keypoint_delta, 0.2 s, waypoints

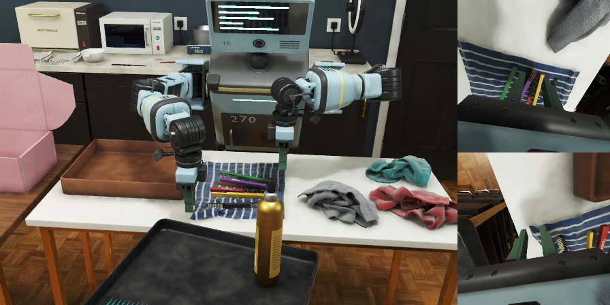R -97 632 1017, 0 100 -1, 10 1 100, 24. L 158 575 1151, 1 100 -1, -10 -1 -100, 33. Base. Camera 1477, 0 43 90, 100 -1 0

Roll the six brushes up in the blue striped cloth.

R514485513499500496501500504 L499501499501500500502499500 B500500500
